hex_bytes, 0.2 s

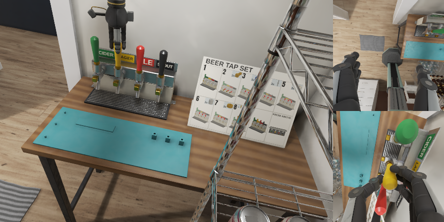R -138 396 793, 1 100 -1, -16 2 99, 25, tips 0 -19 144, 23 12 144, 0 24 148, -23 12 145. L -573 128 760, 0 100 0, 98 0 -17, 126, tips 0 76 145, 23 -74 147, 0 -74 147, -23 -74 147. Base. Camera 671, 8 66 75, 99 -12 0

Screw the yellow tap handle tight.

8178087FF801813D10EB68007E8801800816807800817806800816807800800800800800800000800800800800800800800800800800800800800800800
